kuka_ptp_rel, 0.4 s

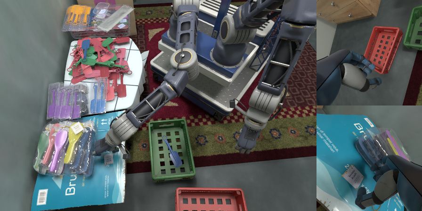R joints -41 92 -73 54 58 44 40, 898 -7 287, 0 0 -100, 78 -63 0, 29, tips 12 11 91, 13 68 91, 5 37 62, -8 34 55. L joints 45 29 8 126 -40 1 18, 550 394 388, -24 3 -97, -92 -32 22, 20, tips 13 -23 104, 18 -55 105, 3 -56 105, -11 -56 103. Torso joints 24. Camera 942 319 1065, -40 -34 -85, -64 77 -1

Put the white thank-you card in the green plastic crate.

R: GRIP(29.2)
L: PTP_REL {A1 11.16, A2 -5.00, A3 1.03, A4 3.35, A5 3.07, A6 -7.41, A7 2.35}
L: GRIP(19.8)
